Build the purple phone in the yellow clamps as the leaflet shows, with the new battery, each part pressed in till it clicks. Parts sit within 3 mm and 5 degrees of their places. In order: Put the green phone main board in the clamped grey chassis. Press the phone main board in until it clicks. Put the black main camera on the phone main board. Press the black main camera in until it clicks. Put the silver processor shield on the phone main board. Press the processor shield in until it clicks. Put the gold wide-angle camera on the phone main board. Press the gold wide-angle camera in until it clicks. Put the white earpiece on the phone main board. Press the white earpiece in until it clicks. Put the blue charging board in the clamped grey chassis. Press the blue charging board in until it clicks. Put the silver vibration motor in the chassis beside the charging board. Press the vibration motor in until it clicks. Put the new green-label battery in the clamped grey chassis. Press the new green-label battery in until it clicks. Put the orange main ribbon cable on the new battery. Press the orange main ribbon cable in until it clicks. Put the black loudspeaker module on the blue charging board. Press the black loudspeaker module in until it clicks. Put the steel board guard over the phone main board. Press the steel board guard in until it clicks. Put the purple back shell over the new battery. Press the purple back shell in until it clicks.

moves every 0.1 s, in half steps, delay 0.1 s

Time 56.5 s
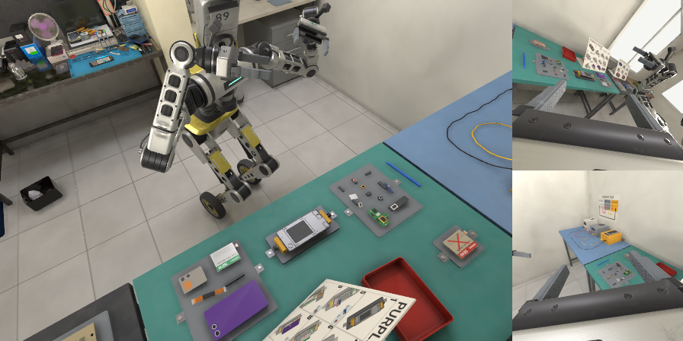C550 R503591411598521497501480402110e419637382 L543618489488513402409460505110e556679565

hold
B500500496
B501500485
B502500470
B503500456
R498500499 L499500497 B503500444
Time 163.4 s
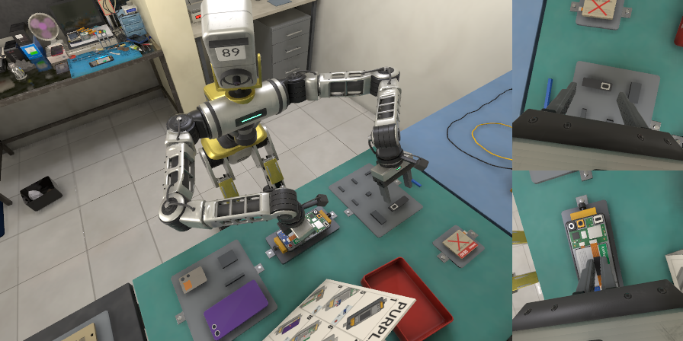C550 R522683341528595516550500414014e438651342 L598678366536590475415520451074e600632449

hold
R500502500
R500498500
R500492500
R500490500
R500494500
R500498500
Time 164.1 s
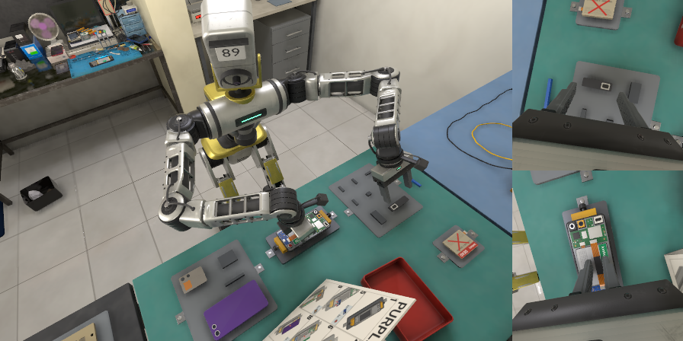C550 R522682341528595516550500414019e438650342 L598678366536590475415520451074e600632449

hold
hold
R504500502500498500481
R506502502
R504504502
R500506500
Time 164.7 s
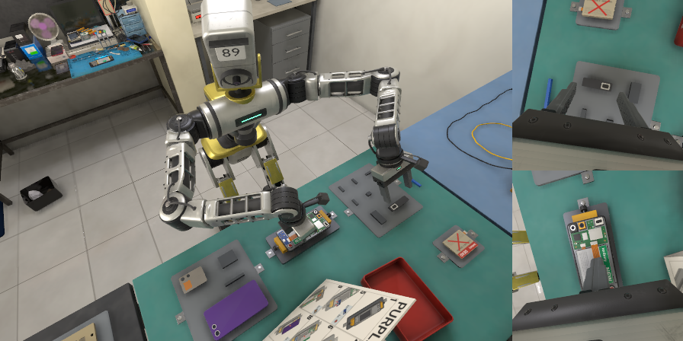C550 R523682341527595516551500414000e439650342 L598678366536590475415520451074e600632449

R500512500
R500516500
R500520500
R500524500
hold
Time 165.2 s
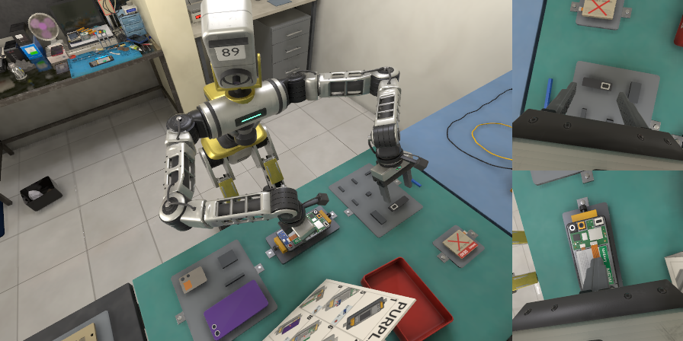C550 R523682341528595516551499414000e439651342 L598678366536590474415520451074e600632449

R498520499
R498508499
R500496500
R500494500
hold
hold
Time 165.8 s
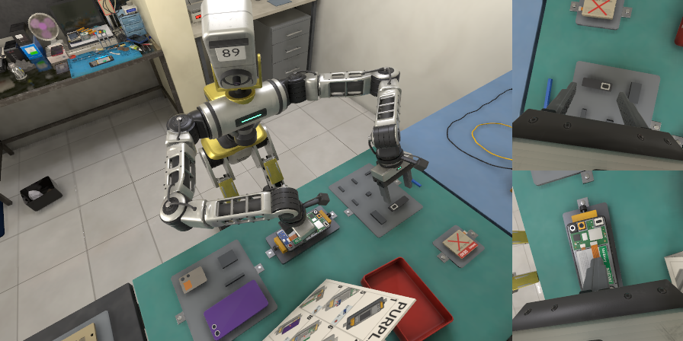C550 R523682341527595516551500414000e439650342 L598678366536590475415520451074e600632449

hold
R498490499500502500540 L503510497500500500507
R494482498500504500540 L509522493
R480472492500512500540 L513530490501498503500
R460470486500522500540 L514534488
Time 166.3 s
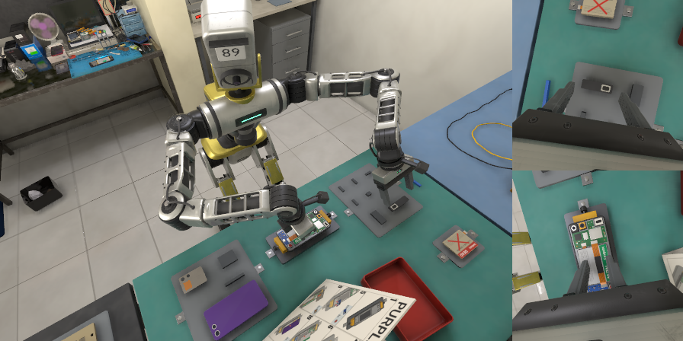C550 R522679341528595516549500413040e438649342 L600681365536590475415520451081e600633448

R430480475500538500540 L511532489
R406492465500552500512 L510526491
R395498461500560500500 L507516494
R393500460500562500500 L503510497
R391500461500560500500
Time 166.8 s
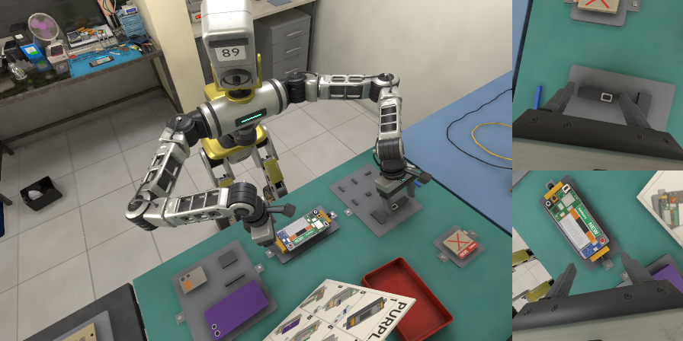C550 R499675332532595501506499400082e417648342 L602688363535590475415519450081e600636446

R389502460502560501500
R390502458502560501500e410488540
R389500460500560500500
R389500460500560500500
R389500460499560502500
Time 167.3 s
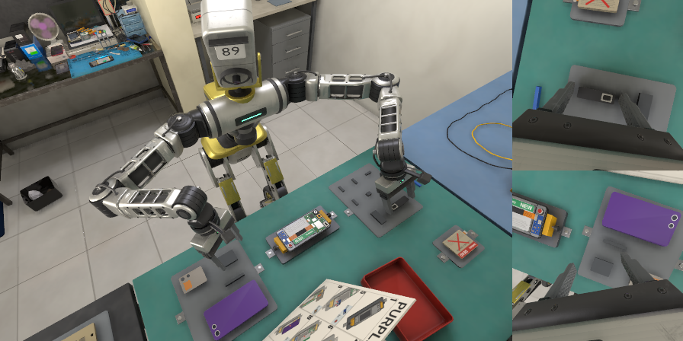C550 R468675321528594483449500414082e390646353 L602688363535590475416519450081e600636446

R392502464499558502500
R401504467500554500500
R428508474500540500500
R457512484502524501500
R480510492
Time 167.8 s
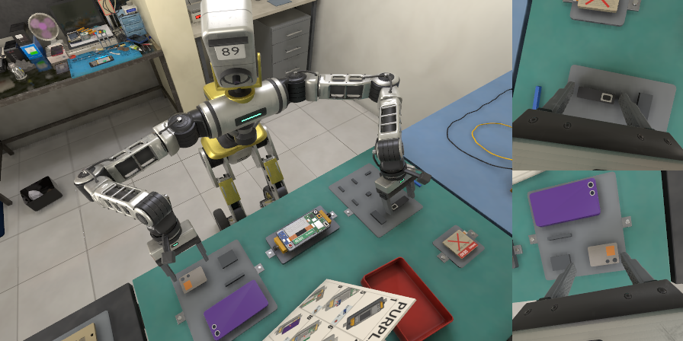C550 R444676313518594472417500445082e375645365 L602688363535590475416519450081e600636446

R494506498499502502500
R500504500
R502502501500500500500
hold
hold
hold
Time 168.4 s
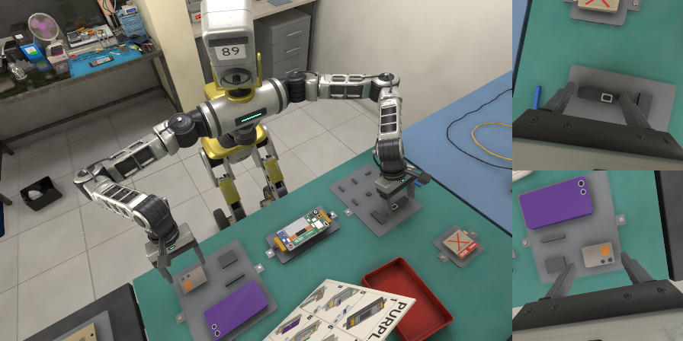C550 R441678312516595472414500449082e374645366 L602688363535590475416519450081e600636446

hold
L500500500500500500483
hold
hold
hold
hold
L500500500500500500496
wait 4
L502500501
hold
hold
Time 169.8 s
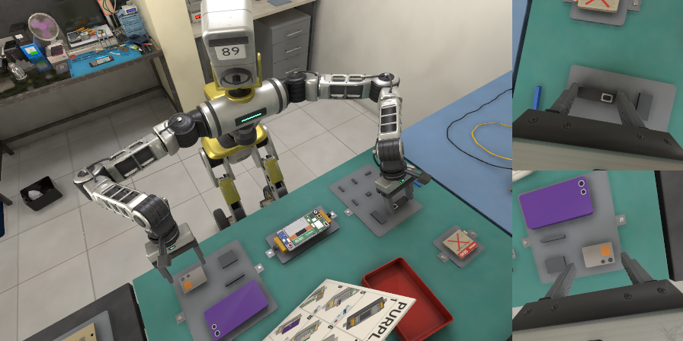C550 R441678312516595472414500449082e374645366 L603688363535590475416519450068e600636446

hold
L501488498
L494474498500502500500
L472456490499514502500
L446446480498526504500
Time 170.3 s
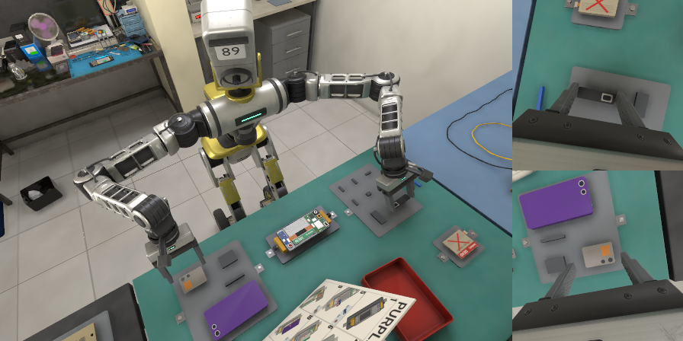C550 R441678312516595472414500449082e374645366 L602686363535590475415519451068e600635446

L414460468500540504500
L388482462500552506500
L376494459499558508500
L374500459501560509500
L372502458501560507500e475500446
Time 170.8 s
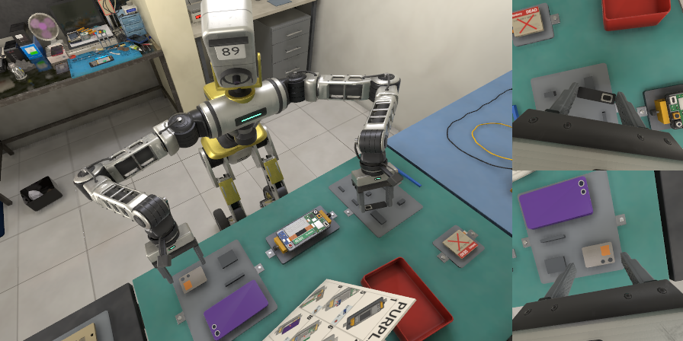C550 R441678312516595472414500449082e374645366 L574677353515592463401514494068e597632440

L374500460501560507500e469494444
L375498463503560508500
L375500463503560508500
L375502463504558506500
L376500466504558506500
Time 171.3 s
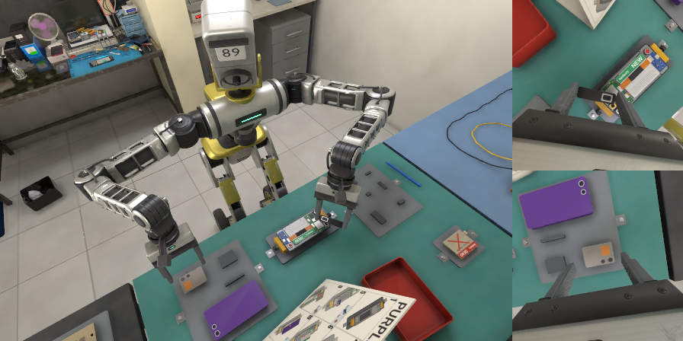C550 R441678312516595472414500449082e374645366 L538677342487593465414507550068e588633423

L378502466506558507500
L385504469505556504500
L412512477504542502500
L445518486502528501500
L474518494501514503500
